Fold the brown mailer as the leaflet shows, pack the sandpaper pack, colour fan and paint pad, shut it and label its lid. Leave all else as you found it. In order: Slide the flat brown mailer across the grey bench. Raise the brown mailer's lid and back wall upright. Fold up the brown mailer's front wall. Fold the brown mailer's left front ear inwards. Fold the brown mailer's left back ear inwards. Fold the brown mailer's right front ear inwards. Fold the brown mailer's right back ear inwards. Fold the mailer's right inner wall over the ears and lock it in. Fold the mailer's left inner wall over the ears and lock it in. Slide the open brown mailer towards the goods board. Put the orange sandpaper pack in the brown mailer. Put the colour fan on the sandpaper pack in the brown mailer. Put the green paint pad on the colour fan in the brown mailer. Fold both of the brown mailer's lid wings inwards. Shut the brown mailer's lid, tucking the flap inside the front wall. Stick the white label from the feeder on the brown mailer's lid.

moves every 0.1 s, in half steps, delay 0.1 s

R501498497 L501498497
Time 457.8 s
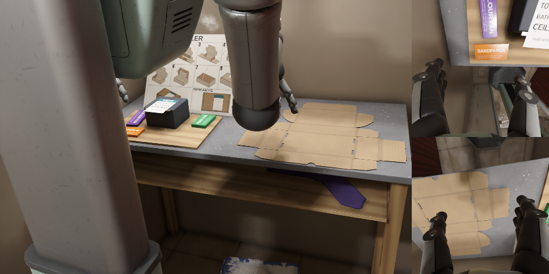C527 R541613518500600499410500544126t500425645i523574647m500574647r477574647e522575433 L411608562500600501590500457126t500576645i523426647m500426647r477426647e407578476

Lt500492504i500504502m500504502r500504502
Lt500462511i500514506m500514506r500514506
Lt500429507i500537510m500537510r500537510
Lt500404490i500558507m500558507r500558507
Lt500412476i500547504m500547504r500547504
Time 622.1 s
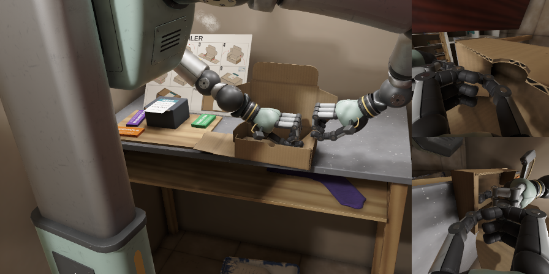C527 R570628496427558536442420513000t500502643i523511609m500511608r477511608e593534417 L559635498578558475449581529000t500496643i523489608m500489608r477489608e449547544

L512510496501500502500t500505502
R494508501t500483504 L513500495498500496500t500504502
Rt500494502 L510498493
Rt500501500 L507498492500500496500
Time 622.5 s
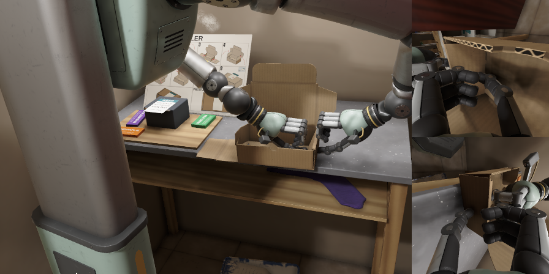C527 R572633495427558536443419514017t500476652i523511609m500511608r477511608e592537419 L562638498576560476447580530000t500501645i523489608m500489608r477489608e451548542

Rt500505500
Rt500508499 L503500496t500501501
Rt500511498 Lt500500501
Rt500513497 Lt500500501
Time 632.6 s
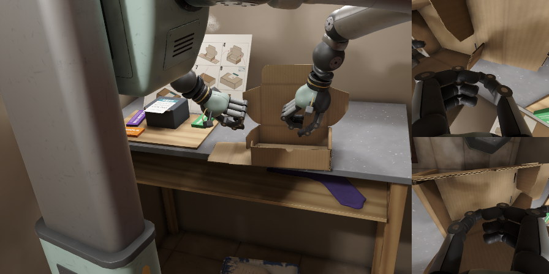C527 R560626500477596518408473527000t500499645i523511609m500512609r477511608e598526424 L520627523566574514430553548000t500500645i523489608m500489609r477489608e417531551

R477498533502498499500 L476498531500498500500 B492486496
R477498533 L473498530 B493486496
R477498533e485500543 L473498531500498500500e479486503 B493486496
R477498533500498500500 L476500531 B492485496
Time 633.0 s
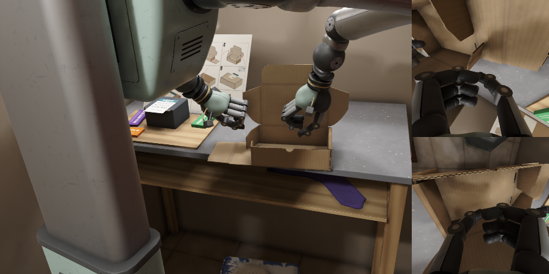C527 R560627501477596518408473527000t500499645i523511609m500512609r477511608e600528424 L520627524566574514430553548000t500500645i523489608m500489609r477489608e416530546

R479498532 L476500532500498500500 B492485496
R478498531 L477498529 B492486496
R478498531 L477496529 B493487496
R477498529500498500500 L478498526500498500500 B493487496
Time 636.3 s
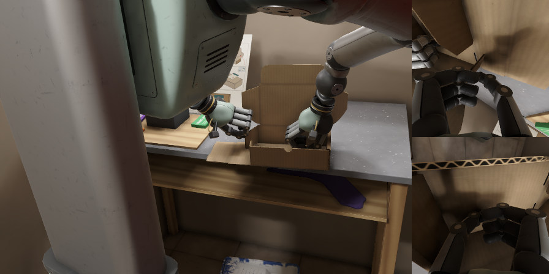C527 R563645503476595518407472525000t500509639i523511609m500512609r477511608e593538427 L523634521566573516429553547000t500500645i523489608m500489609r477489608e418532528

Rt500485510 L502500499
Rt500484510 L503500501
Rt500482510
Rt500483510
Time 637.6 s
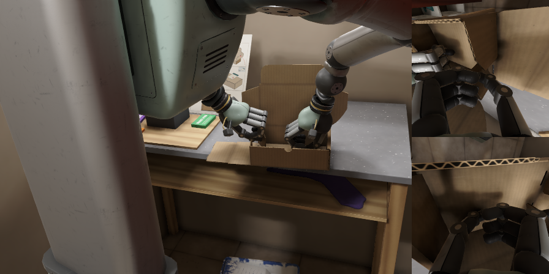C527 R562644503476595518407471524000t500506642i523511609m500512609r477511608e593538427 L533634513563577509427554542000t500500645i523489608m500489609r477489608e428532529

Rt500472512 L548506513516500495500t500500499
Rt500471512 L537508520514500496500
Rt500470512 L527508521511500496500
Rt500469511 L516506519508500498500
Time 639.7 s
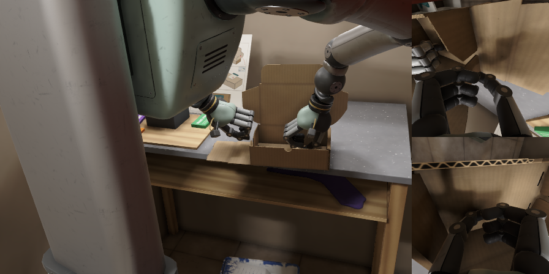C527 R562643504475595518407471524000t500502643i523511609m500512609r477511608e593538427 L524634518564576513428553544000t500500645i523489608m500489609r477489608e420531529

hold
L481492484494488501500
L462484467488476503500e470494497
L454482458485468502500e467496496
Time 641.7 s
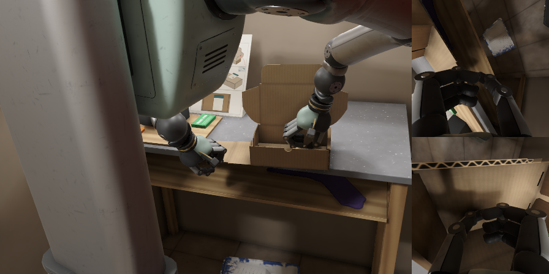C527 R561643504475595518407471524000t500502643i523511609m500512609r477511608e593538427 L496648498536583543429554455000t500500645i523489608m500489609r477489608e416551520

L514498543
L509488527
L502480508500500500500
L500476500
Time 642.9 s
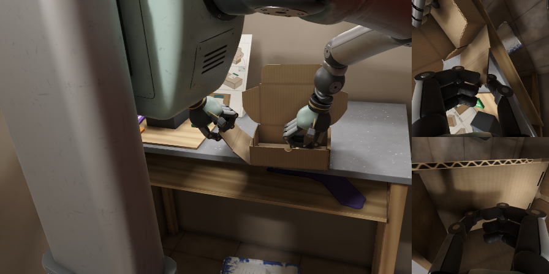C527 R561643504475595518407471524000t500501643i523511609m500512609r477511608e593538427 L507624508541584536422553466000t500502645i523489608m500489609r477489608e409546521

L565456503496532509500e562480521
L567466502498534508500e560480518
L564476501497534507500
L551486507497534507500t500498499
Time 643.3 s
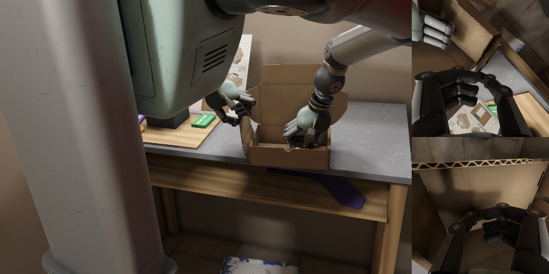C527 R561643504475595518407471524000t500501643i523511609m500512609r477511608e593538427 L520615508544587524413547486000t500500645i523489608m500489609r477489608e420542525

L538494510499532505500
L520500507499518503500
L507500503500506500500
hold
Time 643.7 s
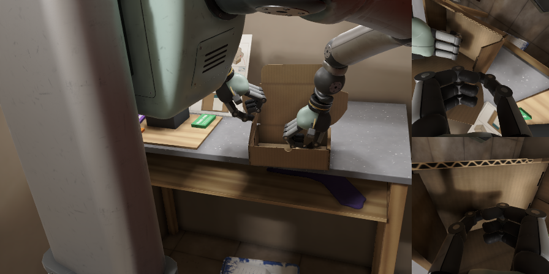C527 R561643504475595518407471524000t500501643i523511609m500512609r477511608e593538427 L526614510544588515410545502000t500499645i523489608m500489609r477489608e426539526

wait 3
Rt500468511
L503502498
hold
Lt500500501
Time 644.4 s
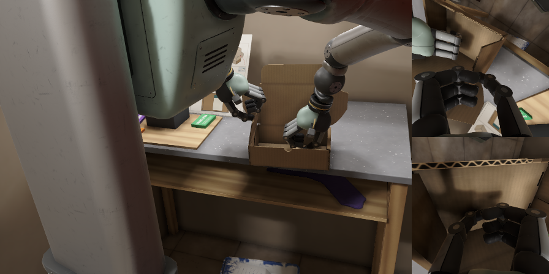C527 R561643504475595518407471524000t500501643i523511609m500512609r477511608e593538427 L526614510545588515411545502000t500499645i523489608m500489609r477489608e425539526

Lt500500501
hold
L510502501500506500500
L526500501499518503500t500500499
L536504497500526504500t500500499
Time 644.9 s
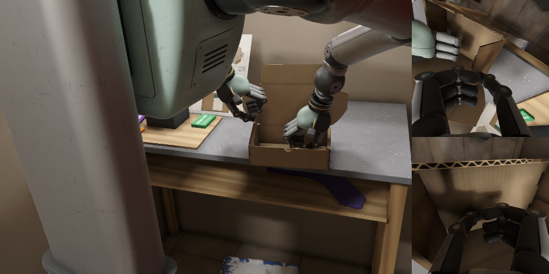C527 R561643504475595518407471524000t500501643i523511609m500512609r477511608e593538427 L528615509545588513411545505000t500500646i523489608m500489609r477489608e426540526

L537512496500530504500
L524522497498530504500
L508528502497530502500
L494534506496524500500
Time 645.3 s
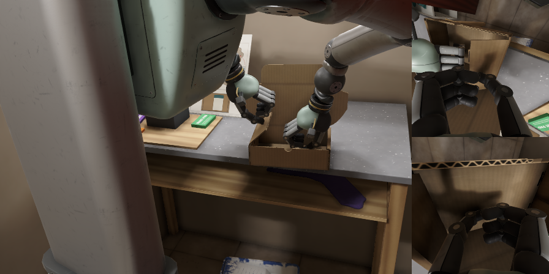C527 R561643504475595518407471524000t500502643i523511609m500512609r477511608e593538427 L534617509544590503413542525000t500500644i523489608m500489609r477489608e431539527

L487534505495514499500
L488532503494504494500
L493532500496502489500t500503502
L497524499496500489500
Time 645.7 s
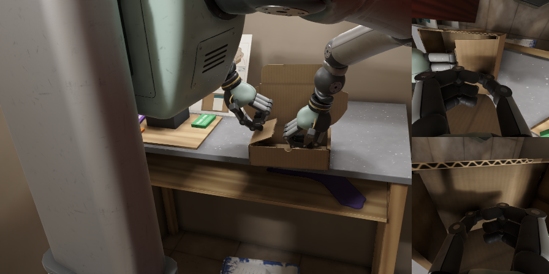C527 R561643504475595518407471524000t500502643i523511609m500512609r477511608e593538427 L532624509547588495417546531000t500496643i523489608m500489609r477489608e428541526

L498514501t500505503
Rt500468510 Lt500506504
Lt500507504
Lt500508504
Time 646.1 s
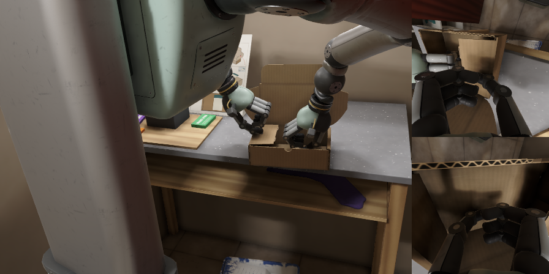C527 R561643504475595518407471524000t500502643i523511609m500512609r477511608e593538427 L532625509551586494419550531000t500497643i523489608m500489609r477489608e424543525

Lt500508504
hold
Lt500507503
Lt500507503
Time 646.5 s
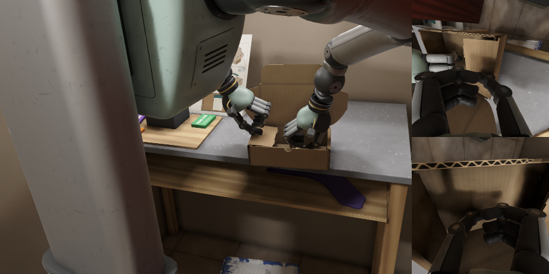C527 R561643504475595518407471524000t500501643i523511609m500512609r477511608e593538427 L532625509551586494419550531000t500499645i523489608m500489609r477489608e424544525

hold
hold
hold
hold
R504510491t500469511 L500506500501500497500
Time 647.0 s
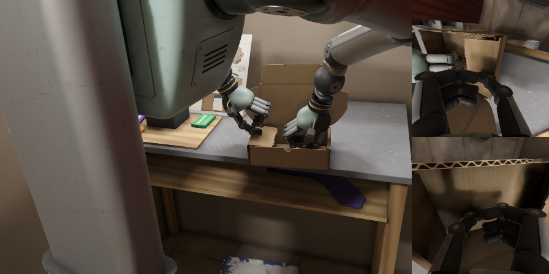C527 R561643504475595518407471524000t500501643i523511609m500512609r477511608e593538427 L532625509550586494419550531000t500500645i523489608m500489609r477489608e424543525

R504490491 L498506501499500494500
R507476491 L497506502498500492500
R505466492 L496506500498500492500
R503460493t500482503 L495508499498500492500
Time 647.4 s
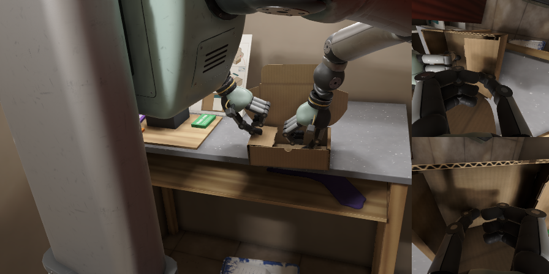C527 R561640503476595518407472524008t500486651i523511609m500512609r477511608e594536427 L532625510554584492421553531000t500500645i523489608m500489609r477489608e421544524

R498454497501500502500t500506498 L496508498498500492500e485502498
R491462496504498514500t500519495 L495510499498500492500
R485468495506498526500t500522494 L495510499497500490500
R484472493508498533500t500518495m500499500 L493510497497500490500
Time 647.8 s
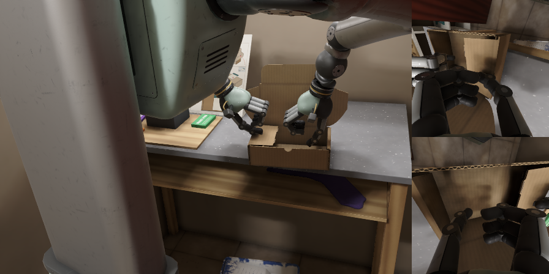C527 R561631503472594519408468524015t500479652i523511609m500512609r477511608e598533424 L532625510559580491425559530000t500500645i523489608m500489609r477489608e418544524

R483474494509496534500t500514495 L495512496498500492500
R479476496510496536500e509510476 L495512496498500492500
R476480498509498534500 L493512497496500493500
R468486501509498534500 L493512497496500493500t500508503
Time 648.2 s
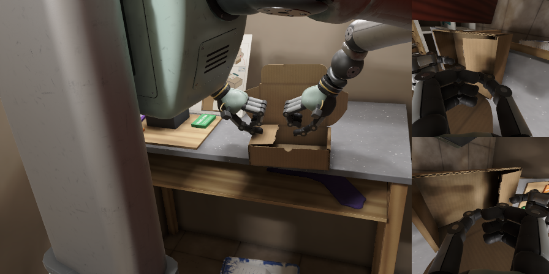C527 R557625502450583524419445519000t500497646i523511609m500511609r477511608e601534417 L532625510564576489429564529000t500498645i523489608m500489609r477489608e414545522

R463492504511496533500 L493514497498500492500t500509503
R462498506509496530500 L493514497498500492500
R463502508508498525500 L493514497497500495500t500510504
R477504504505500516500 L493514497496500498500t500511504
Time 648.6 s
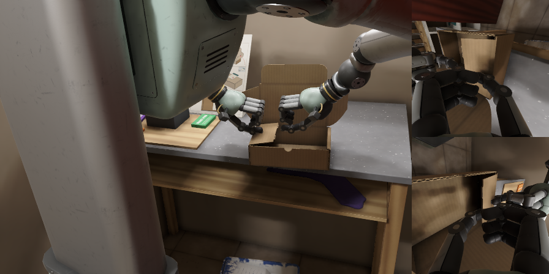C527 R549623503431567527434426513000t500500645i523511609m500511608r477511608e600540415 L532625510569572488433569529000t500497644i523489608m500489609r477489608e411546521

Lt500512505
R499498498 Lt500513505
hold
R497498499 Lt500514505
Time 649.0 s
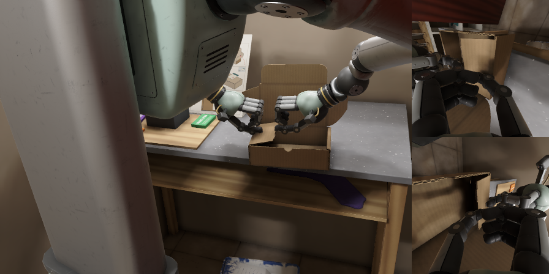C527 R546623504426561528439421512000t500500645i523511609m500511608r477511608e599543415 L531625510570570486435570528000t500497644i523489608m500489609r477489608e410546521

R486492504502498503500 L495514496500500500500t500515506
R476492507503498510500 L493512497499500498500
R481518507504498514500 Lt500515506
R488546503504500514500 L493514497497500499500t500515506
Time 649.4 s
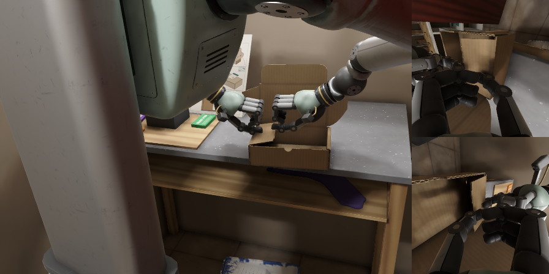C527 R543622505424558529442419510000t500500645i523511609m500511608r477511608e598543415 L531625510571570486436571529000t500498644i523489608m500489609r477489608e410546521

R489554502502500508500 L493514497496500498500t500515505
R489548502 L492512498498500497500t500515505
R488538503500500496500 L481508500496500489500
R488530503498502492500t500499500 L470508504493500481500
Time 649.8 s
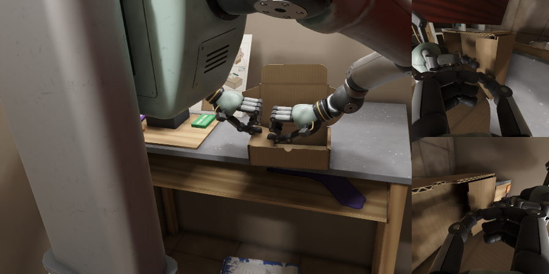C527 R541632506420553529447415508000t500501645i523511609m500511608r477511608e592550419 L531624510572568485438573528000t500500645i523489608m500489609r477489608e408546520

R492522502498502492500 L465516507493502481500
R494518501499500494500t500496502 L470528504494502482500t500510503
R498518501500500496500t500495503 L479538501494500485500
R498516501500500496500t500494503 L487544498495500491500t500511504
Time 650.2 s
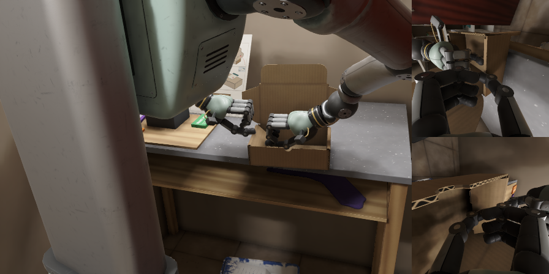C527 R539637506423557529443418510000t500504643i523511609m500511608r477511608e590551421 L526625511581556482449582526000t500501645i523489608m500489609r477489608e401548517

R494512501t500493503 L492536495498500497500t500514506
R489506504500500500500t500494503
R486504504t500494503 Lt500520510
R488502503501500502500 Lt500522511
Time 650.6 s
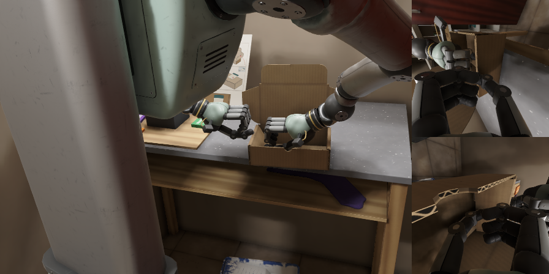C527 R538640507424558529442419510000t500500644i523511609m500511608r477511608e588552423 L525629512584550481455586524000t500492639i523489608m500489609r477489608e401551515

Lt500524511
R497500499 Lt500525512
Rt500498502 Lt500527512
Rt500498501 Lt500528512
R496500500 L499520494t500529512
R486500504 L502518492t500531512
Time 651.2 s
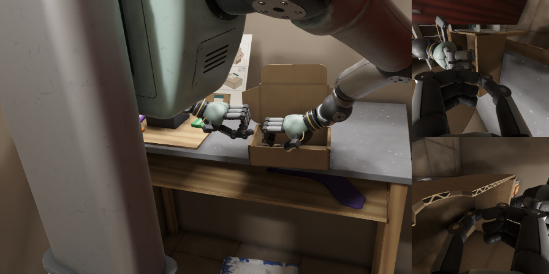C527 R536640507423557529443419510000t500499646i523511609m500511608r477511608e587553423 L525628512585550481455586524000t500493640i523489608m500489609r477489608e401551515

R475498505503500501500t500499501 L507516491t500532513
R466496509 L508514490t500534513
R461496509t500500501 L512514488t500534513
R467498508t500501501 L518514487
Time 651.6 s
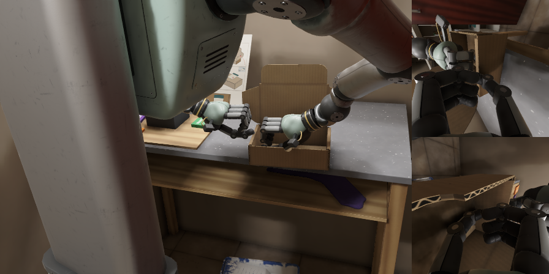C527 R535640508424558530442419509000t500497646i523511609m500511608r477511608e587553423 L526628512584550481454586524000t500494641i523489608m500489609r477489608e401550515

Rt500502500 L521514488t500533511
Rt500503500 L522516487t500534511
Rt500504499
Rt500505499
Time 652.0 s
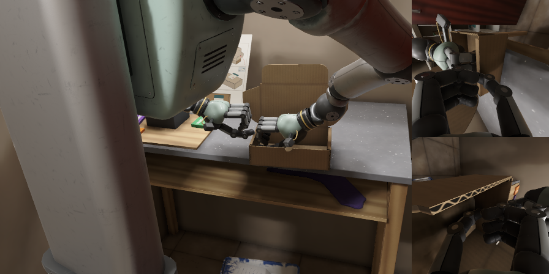C527 R533640508424558530442419510000t500497646i523511609m500511608r477511608e587553423 L526627512584551481454585524000t500497642i523489608m500489609r477489608e401550516

Lt500533511
Rt500506499 L519518489
R486498504t500506498 L514512489t500534511
R489498502501498506500t500506498 L511506491499498505500
R494498501t500506498 L506504494500498507500t500532511
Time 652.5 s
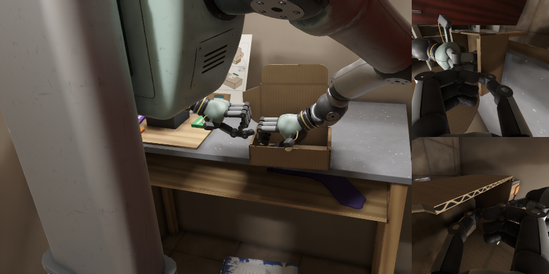C527 R533640508424558530442419510000t500498646i523511609m500511608r477511608e586553423 L526626511584551480454585524000t500500644i523489608m500489609r477489608e401550516

R498498501499498505500t500507497 L501502497503500510500
R500498500497500507500 L499498498509502518500
R500498500495500508500 L498496501512506528500t500525507e524472525
R499498498493500509500 L500492500517508532500t500522506
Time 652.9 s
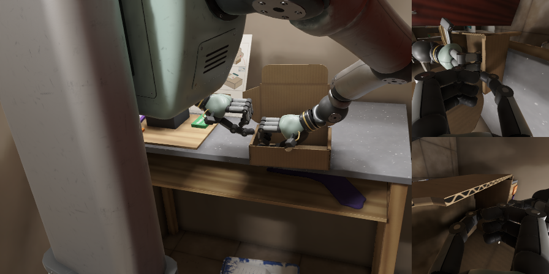C527 R533640508422555528445417511000t500502645i523511609m500511608r477511608e585554424 L526624511579559481447580528001t500508649i523489608m500489609r477489608e401547517

R502498499493500509500t500503498 L501490502518508534500t500519504
R501500497493500509500 L501490502518506534500t500515503
R501500497493500509500t500499500 L506486499518506531500t500503500
R501500497495500508500t500497501 L513484495519506528500t500482494
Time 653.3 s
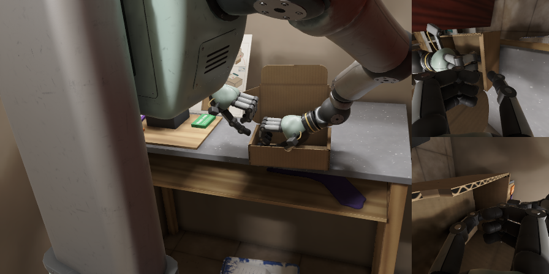C527 R533640509418551525451414515000t500504643i523511609m500511608r477511608e583554428 L526622512562577485433562541017t500524654i523489608m500489609r477489608e409541523

R502498496495500508500t500496502 L518488494522508529500t500478493
R502500496495500508500 L521496492521508527500t500481493
R501498497494500506500 L524500490519508524500
L515502494514506515500t500494497
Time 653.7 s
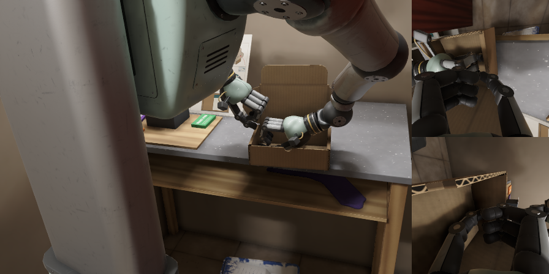C527 R534640509415547523456412519000t500501645i523511609m500511608r477511608e579554431 L530621511545589495425541553000t500504647i523489608m500489609r477489608e424538527

Rt500499500 L505500497506502506500
R498498497
hold
hold
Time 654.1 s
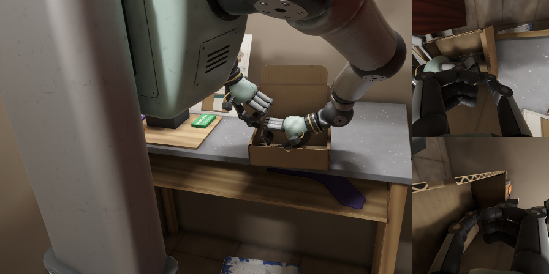C527 R534640509415547523456412520000t500500645i523511609m500511608r477511608e578554432 L531621511541591498425535556000t500501645i523489608m500489609r477489608e431537528

hold
R501498495 L500498496
R501498495
hold
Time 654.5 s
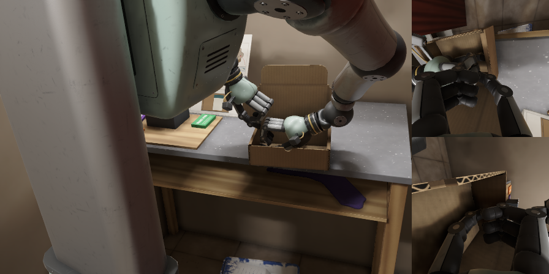C527 R534640508415547523456412520000t500500645i523511609m500511608r477511608e578554432 L531621511541591498425535556000t500501645i523489608m500489609r477489608e431537528

hold
R520492486503500489500
R542486477506500475500 L496500498
R551480476506500466500
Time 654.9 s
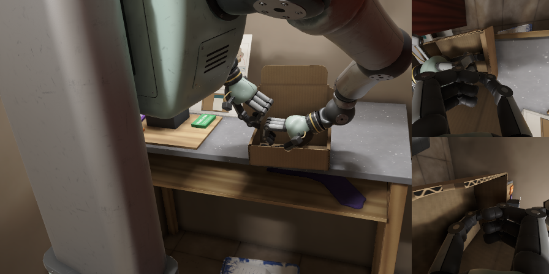C527 R537640507418552524451415519000t500500645i523511609m500511608r477511608e581553430 L531621511541591497425535556000t500501645i523489608m500489609r477489608e431537528

R545482478502500464500 L499500494
R542484484499502463500e541460475 L498502497
R538486489497502464500
R536490490496502463500 L496500500
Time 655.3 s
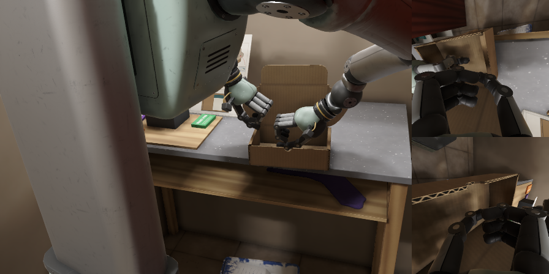C527 R548637503435572525430430518000t500500645i523511609m500511608r477511608e594546420 L530621510541591498425535556000t500501645i523489608m500489609r477489608e430537528

R535496488495502464500 L497500499
R535500488493502465500
R534504491492504463500 L498500497
R530508491492504463500
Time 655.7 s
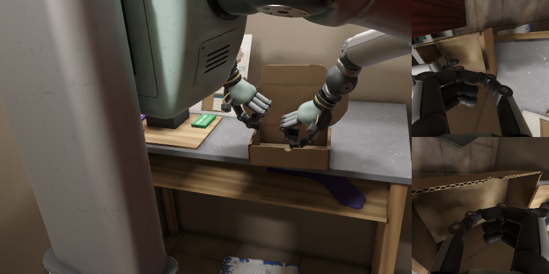C527 R556637501457588522415453522000t500500645i523511609m500511608r477511608e598539419 L530622510541591498425535556000t500501645i523489608m500489609r477489608e430537528

R526510494492504467500 L497502499
R518516494495502480500 L497508499
R505524497498500492500 L497516499
R501528497498500497500 L499520498e508504498
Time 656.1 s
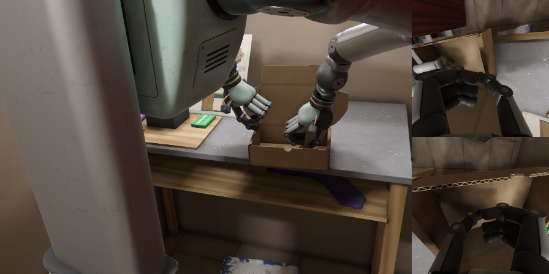C527 R561640500475595518408471525000t500500645i523511609m500511608r477511608e597537423 L530623510541591498425535556000t500501645i523489608m500489609r477489608e430538527

R499524498 L501518497500502500500
R496514498 L500510496
R496510500t500497502 L496506500
R487508517499502498500 L491506520
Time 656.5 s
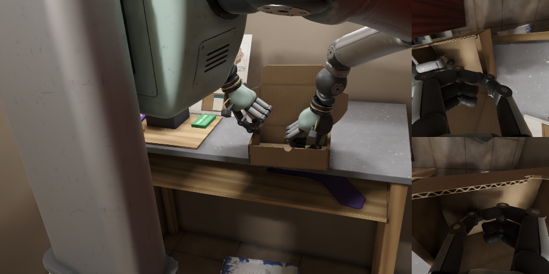C527 R562643500476595518407472526000t500504642i523511609m500511608r477511608e595538424 L530626510541591497425535556000t500498644i523489608m500489609r477489608e430538527

R480508537t500495503 L483504543500502500500t500503502
R476506549500504500500t500494504 L478502557500504500500t500505503
R475506555500506500500t500493505 L477502563500506500500t500506503
R476506554t500492505 L478502560t500507504
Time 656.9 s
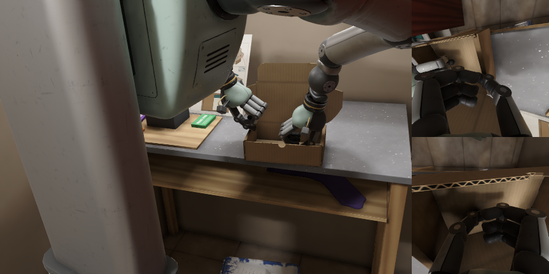C527 R559644508477596518408472528000t500505641i523511609m500511608r477511608e590539430 L527626519541591496427535558000t500496643i523489608m500489609r477489608e427537527

R477504551502504499500t500491506 L479502559501504502500t500508504
R477504551502506499500t500489506 L479502559501504502500t500508504
R479506550500506500500t500488506 L479502559500504500500t500509504
R481506546500504500500t500487507 L479504555500504500500t500509504
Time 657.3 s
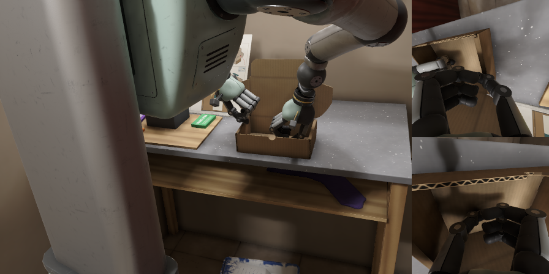C527 R554644520477595519409472531000t500504642i523511609m500511608r477511608e580540439 L524626531541591495428535561000t500497644i523489608m500489609r477489608e424535528

R482506541502504499500t500487507 L479504547t500510504
R488506523t500486507 L487504529
Rt500486507 L493504511t500511505
Rt500485507 Lt500511505
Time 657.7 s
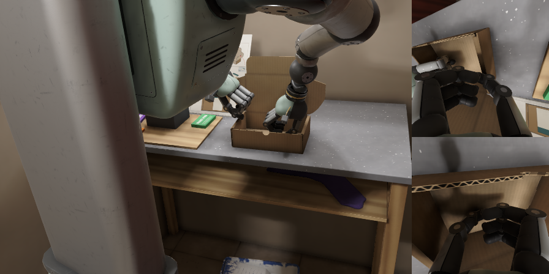C527 R551643527478595520410472533000t500503643i523511609m500511608r477511608e571540446 L521626539541591494430536562000t500498644i523489608m500489609r477489608e423533528

Lt500511505
R502506496t500485507 L496502500t500512505
R502492496t500484507 L494484501499500503500
R502472496 L488466500500498504500
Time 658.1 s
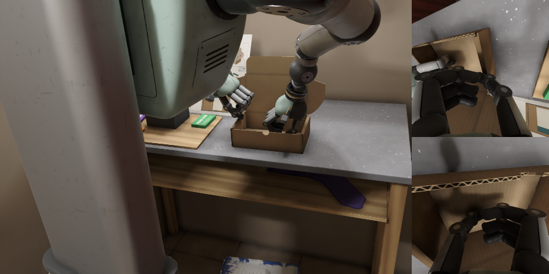C527 R551643527478595520410472532000t500501645i523511609m500511608r477511608e571540446 L521625539541591494430535562000t500500645i523489608m500489609r477489608e423533528

R505450492 L466454490499492510500t500507503e486468508
R506432487502500499500t500499500e540462485 L441450479497484518500t500496498
R514416477504500500500t500509496e555456472 L423452476495480524500t500493497
R522410471507500500500t500511495e564456459 L417460478495480526500t500492497
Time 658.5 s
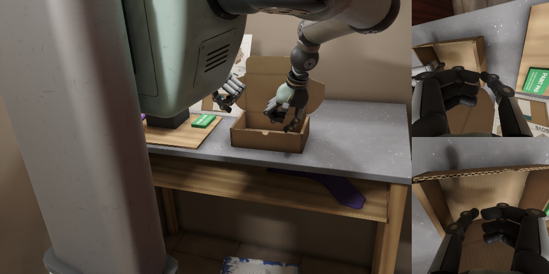C527 R552631526479595521409473532004t500489650i523511609m500511608r477511608e579535444 L511616538532595496422529555000t500507648i523489608m500489609r477489608e419527530

R537414464507498500500t500509496 L412474492496484524500t500495498
R554422461506494499500 L405488505496490521500
R565436457503492498500 L403500514497494518500
R572444452503490498500 L401504517497496518500
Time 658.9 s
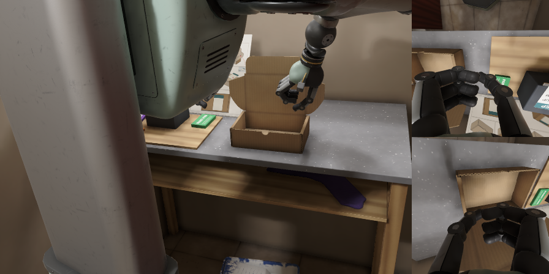C527 R562613519479594526408472529000t500499646i523511609m500511608r477511608e593525433 L491612537516599496413516546000t500501645i523489608m500489609r477489608e410522529

R576448452505490497500 L403504516498496515500
R580450454505490497500 L404504518498496515500
R583458455502490496500 L404506518498496515500e469484491
R581464461503490493500 L404506518498496515500e472476491
